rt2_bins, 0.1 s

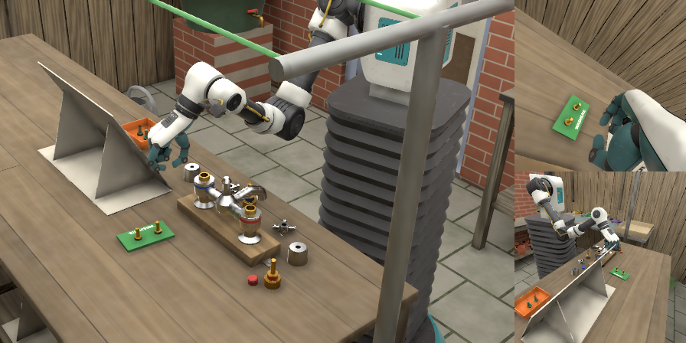R 558 -319 156, 0 0 -100, 90 -44 0, 6, tips 17 32 106, 18 62 108, 6 43 74, -10 40 66, -21 39 59. Base. Camera 1564 582 949, -72 -47 -51, -56 83 2

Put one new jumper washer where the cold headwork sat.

0 131 128 122 128 128 135 228 128 128 128 128 128 128 128 128 128 128 128 128 128 128 128 128 128 128
